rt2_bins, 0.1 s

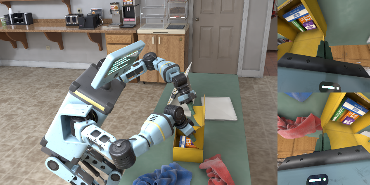R 632 -178 164, 44 29 -85, -55 84 1, 2. L 638 110 162, 43 -31 -85, 58 82 0, 2. Base. Camera 608 -1392 952, -18 90 -40, 98 17 -5

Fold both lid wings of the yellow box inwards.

0 125 133 127 128 124 105 247 125 123 127 127 124 151 247 128 128 128
